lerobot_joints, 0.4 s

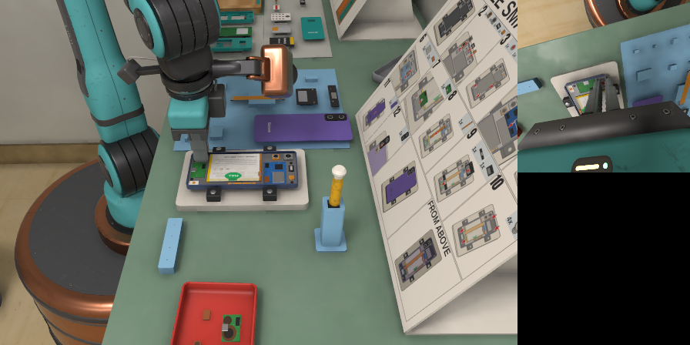R joints 35 -19 124 4 82 -57, 368 -199 901, -5 11 -99, -35 93 12, 8. Camera 679 -702 1364, -30 69 -66, 93 37 -3
{"j1.pos": 35.3, "j2.pos": -19.5, "j3.pos": 123.8, "j4.pos": 3.9, "j5.pos": 81.5, "j6.pos": -56.7, "grip.pos": 7}

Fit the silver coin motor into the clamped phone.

{"j1.pos": 35.4, "j2.pos": -19.4, "j3.pos": 124.1, "j4.pos": 3.9, "j5.pos": 81.1, "j6.pos": -56.8, "grip.pos": 5}
